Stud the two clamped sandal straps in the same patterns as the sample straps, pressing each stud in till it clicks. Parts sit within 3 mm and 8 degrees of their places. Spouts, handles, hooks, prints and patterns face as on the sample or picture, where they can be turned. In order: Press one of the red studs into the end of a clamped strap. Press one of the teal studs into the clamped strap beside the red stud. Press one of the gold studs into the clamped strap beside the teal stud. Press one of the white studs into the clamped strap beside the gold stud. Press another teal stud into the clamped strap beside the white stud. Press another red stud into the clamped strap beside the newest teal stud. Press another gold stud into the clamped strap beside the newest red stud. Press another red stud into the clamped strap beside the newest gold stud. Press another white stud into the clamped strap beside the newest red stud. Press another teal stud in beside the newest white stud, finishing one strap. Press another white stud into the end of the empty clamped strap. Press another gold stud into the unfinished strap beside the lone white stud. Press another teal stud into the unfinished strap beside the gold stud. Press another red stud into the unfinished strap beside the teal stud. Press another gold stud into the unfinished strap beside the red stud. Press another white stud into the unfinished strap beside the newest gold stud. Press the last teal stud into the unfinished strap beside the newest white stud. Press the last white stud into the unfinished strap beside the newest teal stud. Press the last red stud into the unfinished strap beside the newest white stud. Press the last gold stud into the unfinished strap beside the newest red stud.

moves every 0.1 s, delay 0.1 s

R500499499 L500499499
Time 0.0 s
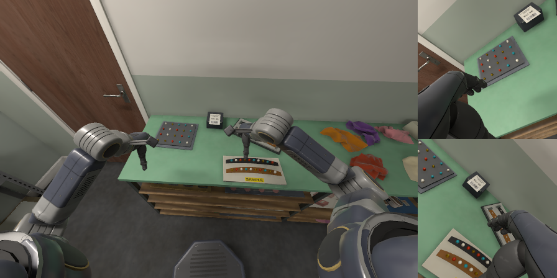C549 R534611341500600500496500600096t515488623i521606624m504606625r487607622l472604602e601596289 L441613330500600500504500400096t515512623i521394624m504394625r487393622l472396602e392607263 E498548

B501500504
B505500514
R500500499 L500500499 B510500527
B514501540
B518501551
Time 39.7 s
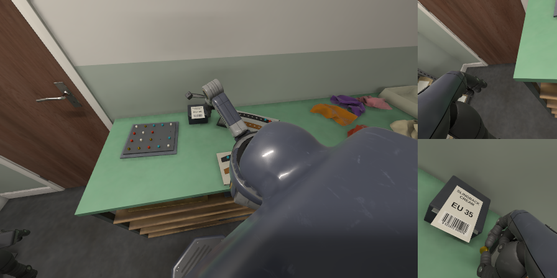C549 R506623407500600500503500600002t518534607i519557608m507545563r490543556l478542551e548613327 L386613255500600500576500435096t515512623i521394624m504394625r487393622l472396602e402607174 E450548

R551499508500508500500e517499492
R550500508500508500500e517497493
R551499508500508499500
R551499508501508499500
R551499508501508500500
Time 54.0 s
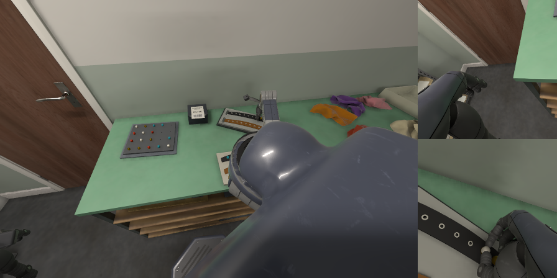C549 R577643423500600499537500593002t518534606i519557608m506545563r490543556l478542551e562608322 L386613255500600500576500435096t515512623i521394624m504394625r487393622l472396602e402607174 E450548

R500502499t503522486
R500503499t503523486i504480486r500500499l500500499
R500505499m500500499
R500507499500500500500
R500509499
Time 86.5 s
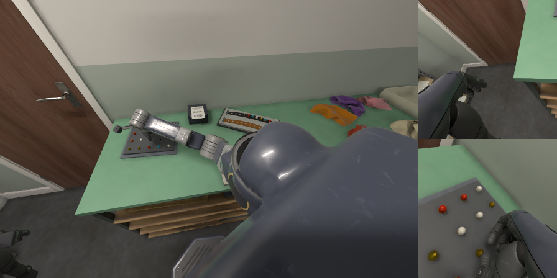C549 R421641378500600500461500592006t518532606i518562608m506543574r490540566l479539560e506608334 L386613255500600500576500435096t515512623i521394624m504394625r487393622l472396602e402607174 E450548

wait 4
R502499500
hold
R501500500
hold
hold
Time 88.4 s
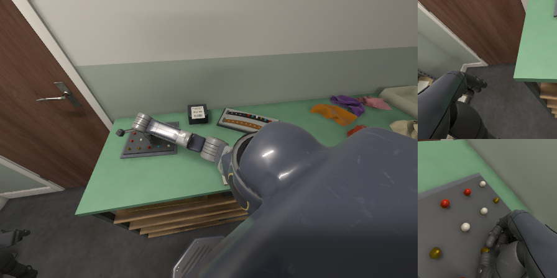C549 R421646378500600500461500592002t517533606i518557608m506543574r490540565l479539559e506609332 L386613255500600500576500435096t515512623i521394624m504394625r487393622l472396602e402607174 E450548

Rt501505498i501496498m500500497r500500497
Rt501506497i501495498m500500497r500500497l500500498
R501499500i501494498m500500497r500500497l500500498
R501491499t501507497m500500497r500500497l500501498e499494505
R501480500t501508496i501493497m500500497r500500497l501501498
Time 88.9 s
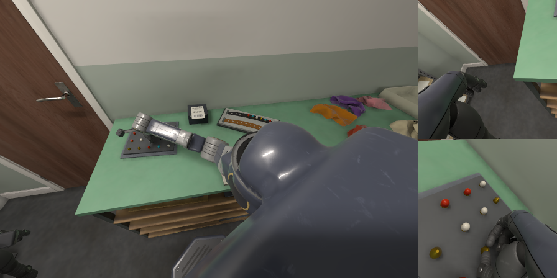C549 R421644378500600500461500592001t518534606i518557608m506544568r490540560l479540555e506608333 L386613255500600500576500435096t515512623i521394624m504394625r487393622l472396602e402607174 E450548

R505466501500502500500
R510457503500505500500t500507497m500500497r500501498l500501498
R522460508500506500500t500506497i501494497m500500497l500500498
R535468513500507500500t500507497r499501498l500501498
R544481516500508500500t501508496i501493496m500501498r499501499e524500506
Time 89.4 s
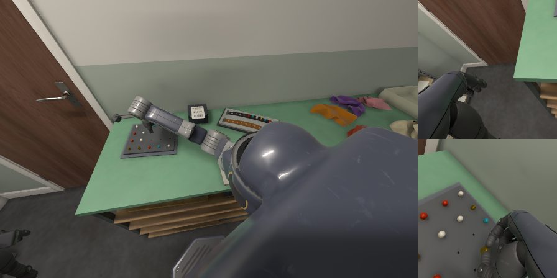C549 R430625382500600500470500595001t517534606i518557608m506544564r490541557l479541552e509604338 L387613255500600500576500435096t515512623i521394624m504394625r487393622l472396602e403607174 E450548

R549493518500507500500l500501499e529505503
R551499518500507500500t501507497m500501499r500502499e530509498
R550500518500508500500t501505498i501495498e528508496
R550500518500509499500t501504498i501496498m500500501r500501500l500500501
R550500518500509499500m500500502r500500502l500499501
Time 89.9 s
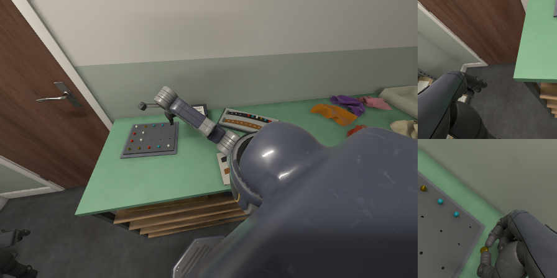C549 R460624393500600500486500599002t518534607i519557609m506545563r490543556l478542552e526608336 L386613255500600500576500435096t515512623i521394624m504394625r487393622l472396602e402607174 E450548

R550499518500508500500r500499502
R550499518500508500500t500504498m500500502l501499501
R550500518500509500500e522501496
R549499518500509500500
R550499518500509499500
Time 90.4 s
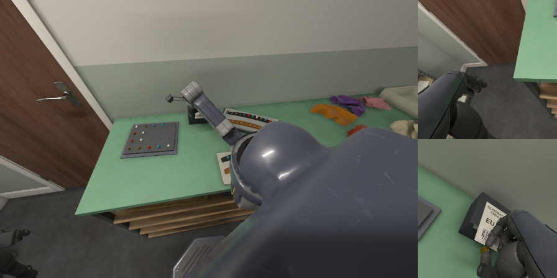C549 R485623403500600500501500600002t518534607i519557609m506545565r490542558l479541553e538611333 L386613255500600500576500435096t515512623i521394624m504394625r487393622l472396602e402607174 E450548

R550500518500509499500
R550500517500509500500
R550499517500509500500e517496497
R549499518500508500500e517494499
R549499518500508500500e515494499
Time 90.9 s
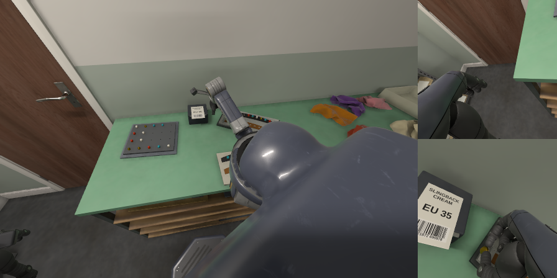C549 R516623414500600499520501598002t518534607i519557609m506545565r490542558l479541553e548610330 L386613255500600500576500435096t515512623i521394624m504394625r487393622l472396602e402607174 E450548

R550499518501508500500
R550499517501508499500
R549499517500507499500
R549499518500507500500
R549502517501507500500e512489503
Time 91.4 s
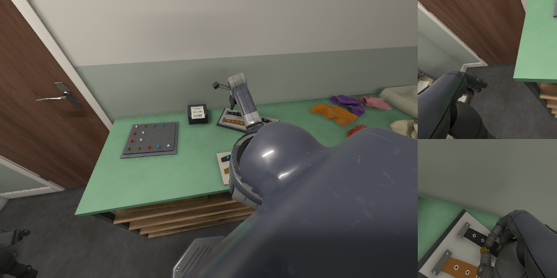C549 R544624424500600499534501594002t518534607i519557609m506545565r490542558l479541553e554605331 L386613255500600500576500435096t515512623i521394624m504394625r487393622l472396602e402607174 E450548

R547509516501506500500t501505497i501495497e511491501
R538521513t501506497m500500499r500501499l500501499e506497499
R526530509t501507497i501494497m500500498r500501498e502503496
R513529503t501507496i501493496l500501499
R504521500t501508496
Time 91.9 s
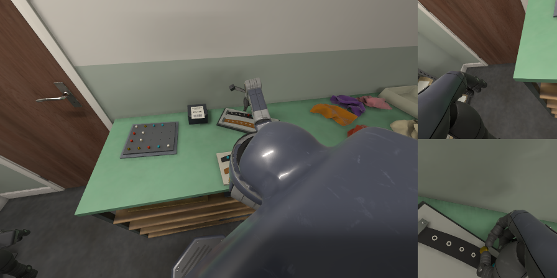C549 R559636430500600499537501593002t518534607i519557609m506545564r490543557l478542552e557604330 L386613255500600500576500435096t515512623i521394624m504394625r487393622l472396602e402607174 E450548

R500510499t501507496m500500499l500500499
Rt500505498i501496498
hold
Rm500500501l501500501
Rt500504498m500500502r500500501
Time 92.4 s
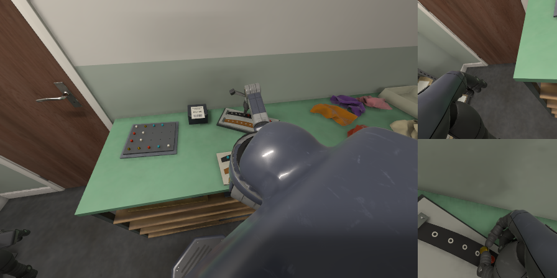C549 R559638430500600500537500593002t518534607i519557609m506545563r490543556l478542551e557605329 L386613255500600500576500435096t515512623i521394624m504394625r487393622l472396602e402607174 E450548

Rl501499502
R500499498m500500502r500499502
R499498498
hold
hold
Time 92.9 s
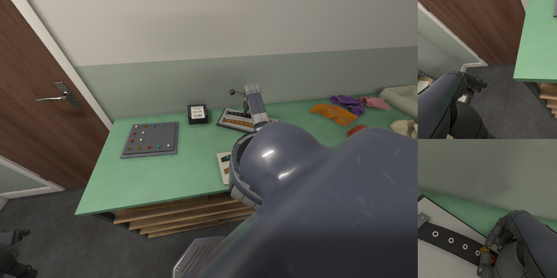C549 R558638430500600500537500593002t518534607i519557609m506545566r490542559l479541553e557605329 L386613255500600500576500435096t515512623i521394624m504394625r487393622l472396602e402607174 E450548

hold
R501502499
R501505499
R500506499
R500506499
R500505499
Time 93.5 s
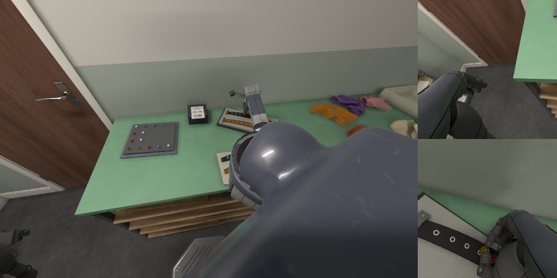C549 R559641430500600500537500593002t518534607i519557609m506545566r490542559l479541553e556606329 L386613255500600500576500435096t515512623i521394624m504394625r487393622l472396602e402607174 E450548

R500504499
hold
hold
hold
R500500499t502507497i501494497
R500501499t502510495i502491495
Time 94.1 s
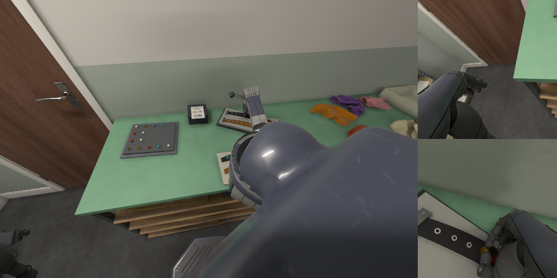C549 R559643430500600500537500593002t518534607i519557609m506545566r490542559l479541553e556606329 L386613255500600500576500435096t515512623i521394624m504394625r487393622l472396602e402607174 E450548

R500501499t502511494i502490494m500500498r499501499l500501499
R500501499t501513493i501489493r499501498
R500502499t502515492i501487492m500500498l500501499
R500503499t502517490i503485490l500500499
R500505498t503519488i504483489r500500499
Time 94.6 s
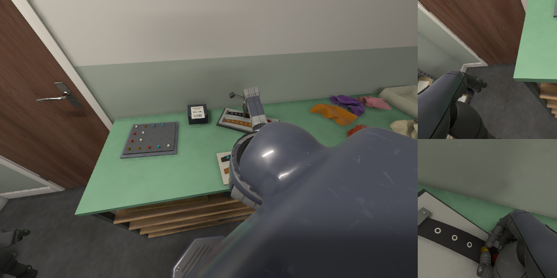C549 R559643430500600500537500593002t518534607i518557608m506545564r489543557l478542552e556607329 L386613255500600500576500435096t515512623i521394624m504394625r487393622l472396602e402607174 E450548

R500506499t503521486i504481487m500500499
R500509499t503523485i505480486
R500511499r500501499
R500514499
R500516499
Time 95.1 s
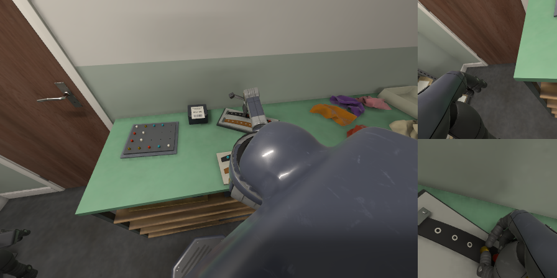C549 R559643431500600501537499593002t518534606i518557608m506545563r490543556l478541551e556607330 L386613256500600500576500435096t515512623i521394624m504394625r487393622l472396602e402607175 E450548

Rt503522486i505479485
R500515499
hold
hold
R500510499t501512494i502488494
R500505499t500500501i500499500
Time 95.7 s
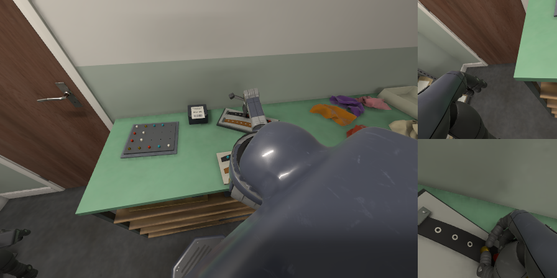C549 R559643431500600501537499593002t518534606i518557608m506545563r490543556l478541551e556607330 L386613256500600500576500435096t515512623i521394624m504394625r487393622l472396602e402607175 E450548

R500501499t500498500i500501500
R500497499t500497501i500503500
R500488499t500496500i499504500
R499477498t500498500i499505500m500499502r500499502l500500502
R494465495500498500500t500501500m500499506r500498503e506490504
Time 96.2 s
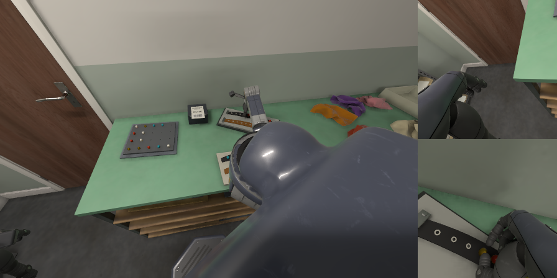C549 R558639430500600500537500593008t518530607i518561608m506544563r490543556l478541552e556606329 L386613255500600500576500435096t515512623i521394624m504394625r487393622l472396602e402606174 E450548

R487458492500495500500m500499508r500497504l501498505e507489504
R474464486500493500500t500501500m500499507r500499505l500499503
R461477480500493500500m500500505l501498504
R454488477500493500500r500500504
R452496476499493500500r500500502l501499503
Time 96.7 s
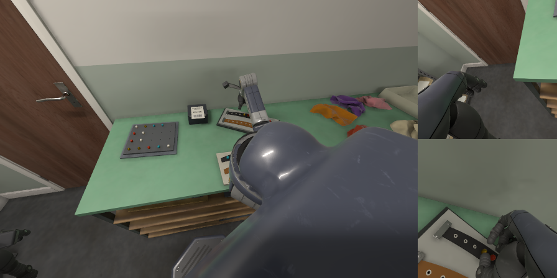C549 R542623422500600501526499597007t518531607i518563608m506543573r490541563l479539557e556607329 L386613255500600500576500435096t515512623i521394624m504394625r487393622l472396602e402607174 E450548

R451500475499492500500m500501501r500500502e491511496
R451500475500492500500r500500502e491510496
R452499475500492500500m500500501e489509497
R452499475499491501500e487507499
R452500476499491501500e487506501
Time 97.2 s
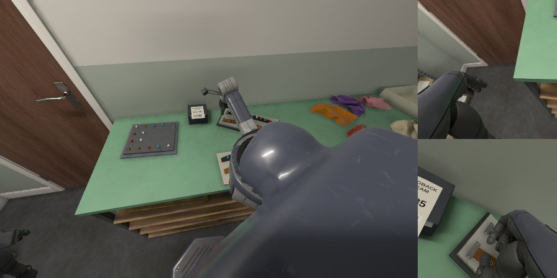C549 R512623408500600500509500600007t518531607i518563608m506543574r490540566l479539559e550612327 L386613255500600500576500435096t515512623i521394624m504394625r487393622l472396602e402607174 E450548

R452500476500491500500e486505502
R452499475500491500500e485503503
R452499476500491500500e484502505
R452500476500491500500e482501506
R451499476499491501500e481499507
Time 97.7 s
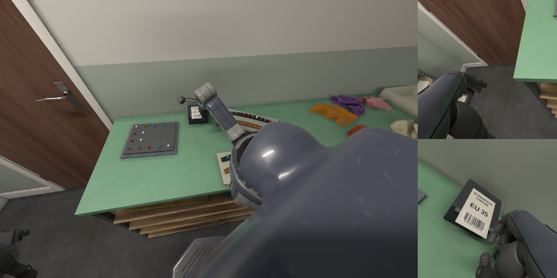C549 R484623394500600500491500600007t518531607i518563608m506543574r490540566l479539559e542614329 L386613255500600500576500435096t515512623i521394624m504394625r487393622l472396602e402607174 E450548

R452499475499491501500e480497507
R452499476500492500500e479497508
R452499476500492500500e476496508
R452499476500492500500e475495508
R452500476500492500500e474494508
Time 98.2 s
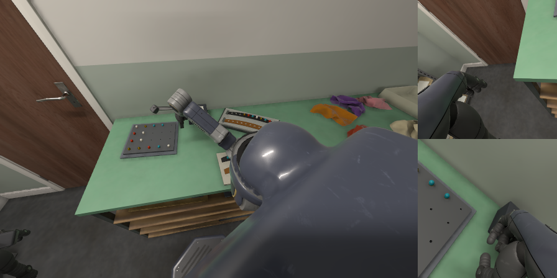C549 R460623383501600500477500597007t518531607i518563608m506543574r490540566l479539559e529612333 L386613255500600500576500435096t515512623i521394624m504394625r487393622l472396602e402607174 E450548

R453500476500492501500e472493507
R453499476500493501500e471492506
R453500475500493500500
R453505476500493500500
R456513478500494501500
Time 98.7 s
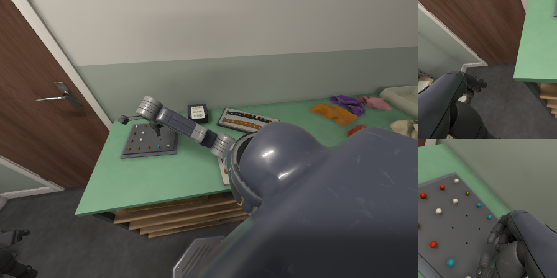C549 R430625368501600500462501593007t518531607i518563608m506543574r490540566l479539559e512608335 L386613255500600500576500435096t515512623i521394624m504394625r487393622l472396602e402607174 E450548

R467526484
R480536489e492508491
R491532494
R498522498
R501511499
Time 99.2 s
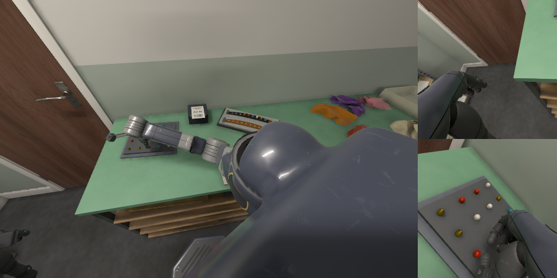C549 R422640364500600500461501592007t518531607i518563608m506543574r490540566l479539559e508611331 L386613255500600500576500435096t515512623i521394624m504394625r487393622l472396602e402607174 E450548

hold
hold
R501499500
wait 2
R501500500
R502500501
hold
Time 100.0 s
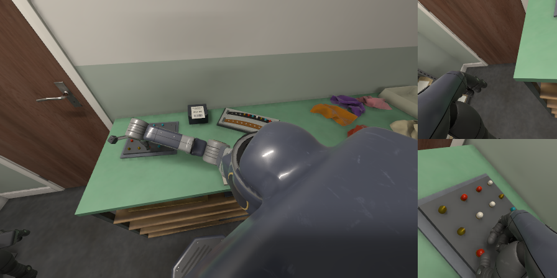C549 R422641365500600500461500592007t518531607i518563608m506543574r490540566l479539559e508612331 L386613255500600500576500435096t515512623i521394624m504394625r487393622l472396602e402607174 E450548

hold
hold
R500504499
R500508498
R501510498
R501509499t500504500i501495500
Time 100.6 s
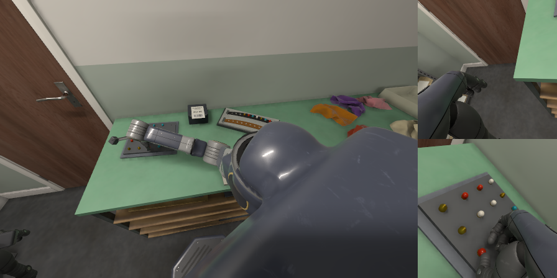C549 R422644364500600500461500592007t518531607i518563608m506543574r490540566l479539559e509613330 L386613255500600500576500435096t515512623i521394624m504394625r487393622l472396602e402607174 E450548

R501506500t500505500
R501503500i501495500
Ri501495500
Rt500498499i500498499
Rt500501497i500496497m500500498r500500498l500501499
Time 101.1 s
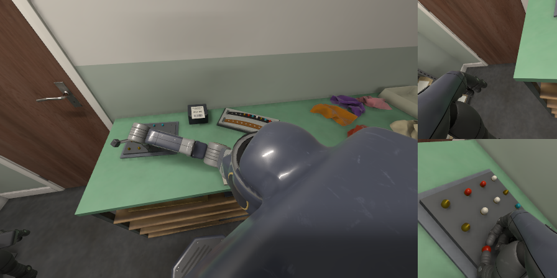C549 R422645364500600500461500592001t518535607i519558609m506543574r490540566l479539559e509613329 L386613255500600500576500435096t515512623i521394624m504394625r487393622l472396602e402607174 E450548

Rt501505496i501494496m500500497r500500497l501500497
Rm500500497r500500497l501500497
Rt500507497i501493497m500500497r500500497l501501497
R501498500m500500497r500500497l501500497
R501490500t500507497m500500497r500500497l500500498
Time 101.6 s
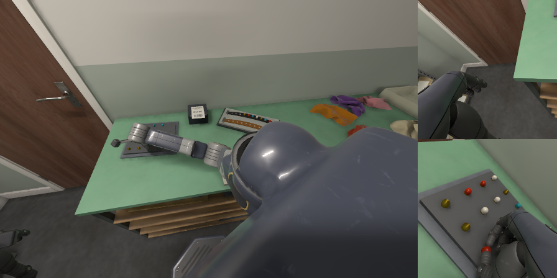C549 R422645364500600500461500592001t518534606i518557608m506543569r490540561l479540555e509613329 L386613255500600500576500435096t515512623i521394624m504394625r487393622l472396602e402607174 E450548

R501479500m500500497r500500497l500500498
R504467501500502500500
R510458504500505500500m500500497r500501497l500501498e495484513
R522460510500506500500e504485514
R533468517500507500500
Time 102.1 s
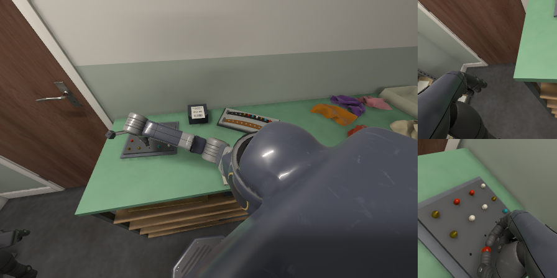C549 R425630366500600500466500594001t518534606i518557608m507543565r490541558l479540552e509608334 L386613255500600500576500435096t515512623i521394624m504394625r487393622l472396602e402607174 E450548

R542482522500507500500m500501498r500501499l500501499
R546493524500507499500
R548499524500508499500
R548500524500508500500m500501499r499501499l500501500e528506497
R547500524500508500500e528504497
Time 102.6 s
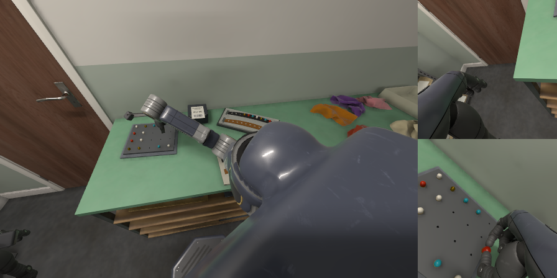C549 R449623378500600500479500598002t518534606i518557608m507544563r490542556l478541551e523611334 L386613255500600500576500435096t515512623i521394624m504394625r487393622l472396602e402607174 E450548

R547499523500509500500e525504496
R547500523500509500500e522504495
R547499524500509500500e521503495
R547499524500509499500e520501496
R547500524500509499500e519500496
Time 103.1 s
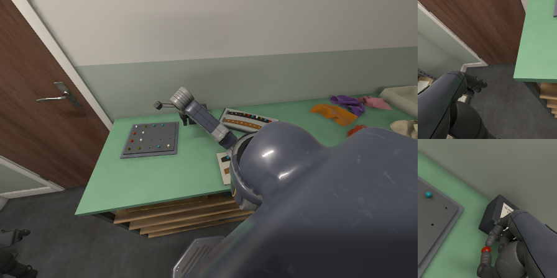C549 R478623393500600500498500600002t518534606i518557608m506545562r490543556l478542551e536613331 L386613255500600500576500435096t515512623i521394624m504394625r487393622l472396602e402607174 E450548

R547499524500509500500e518499496
R548499524500509500500e516499497
R547499523501509500500e515498498
R547499523501508500500e515496499
R547499524500508499500e513494500
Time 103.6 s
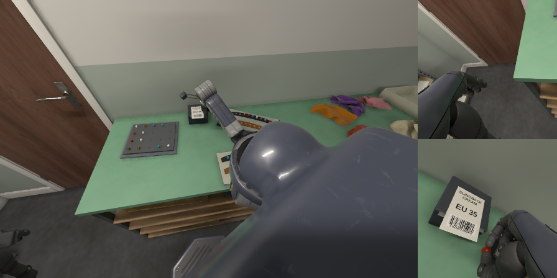C549 R504623407500600500515500599002t518534606i518557608m506545562r490543556l478542551e545611330 L386613255500600500576500435096t515512623i521394624m504394625r487393622l472396602e402606174 E450548

R547499524500508500500e512493501
R547499523501508500500e512492502
R547499523501508500500e512491503
R547499523500507500500e510489505
R547500523500507499500e509487506
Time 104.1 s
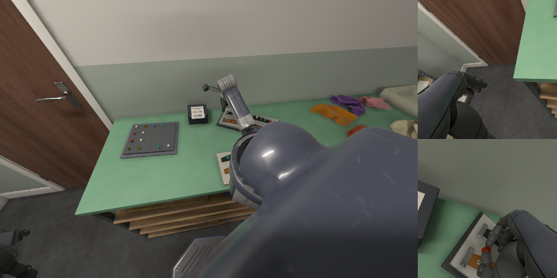C549 R528623419499600499528501596002t518534606i518557608m506545562r490543556l478542551e552606331 L386613255500600500576500435096t515512623i521394624m504394625r487393622l472396602e402607174 E450548

R546503523501507499500e508488506
R543509522501506500500e507489505
R534522517
R524531511
R513530505
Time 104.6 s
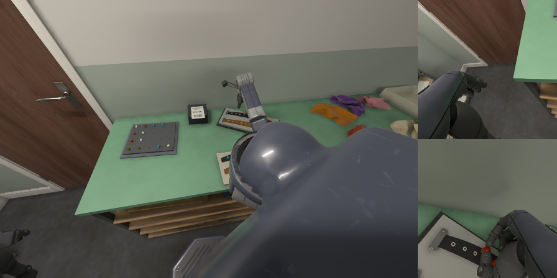C549 R551633431500600499537501593002t518534606i518557608m506545562r490543556l478542551e555603333 L386613255500600500576500435096t515512623i521394624m504394625r487393622l472396602e402607174 E450548

R504521501
R500510499
R499502498
hold
hold
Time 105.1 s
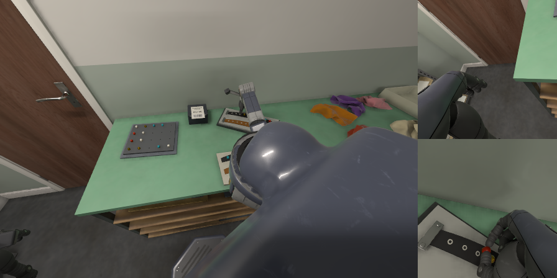C549 R552639432500600500537500593002t518534606i518557608m506545562r490543556l478542551e554605331 L386613255500600500576500435096t515512623i521394624m504394625r487393622l472396602e402607174 E450548

hold
hold
hold
R499498498t501506497i502493495
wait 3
R500503499
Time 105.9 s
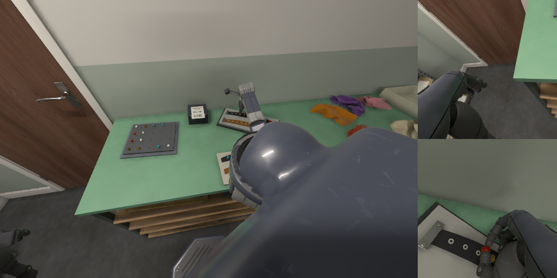C549 R552639432500600500537500593002t518534606i519557608m506545562r490543556l478542551e554605331 L386613255500600500576500435096t515512623i521394624m504394625r487393622l472396602e402607174 E450548

R500506499
R500507499
R500505500
R500504499
R501503499
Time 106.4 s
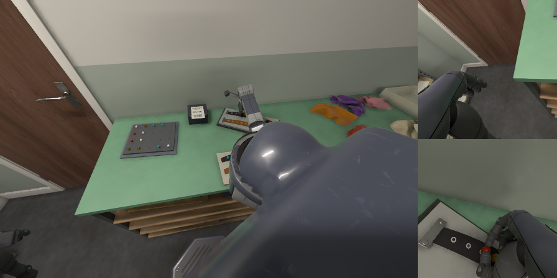C549 R552642432500600500537500593002t518534606i519557608m506545562r490543556l478542551e553606331 L386613255500600500576500435096t515512623i521394624m504394625r487393622l472396602e402607174 E450548

R501502499
hold
hold
hold
R500500499t501512494i502488493m500499501r500500501
